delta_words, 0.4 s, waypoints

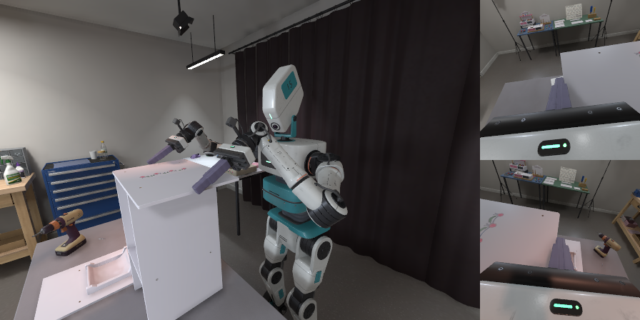R -395 186 848, -68 50 -54, -63 -2 78, 0. L -118 186 507, -67 49 -55, -63 0 77, 0. Base. Camera 703, -1 22 98, 100 3 0

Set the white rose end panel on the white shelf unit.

R right 8 near 4 tipnear 1 ccw 1 L right 1 down 4 away 6 cw 1 B500500500
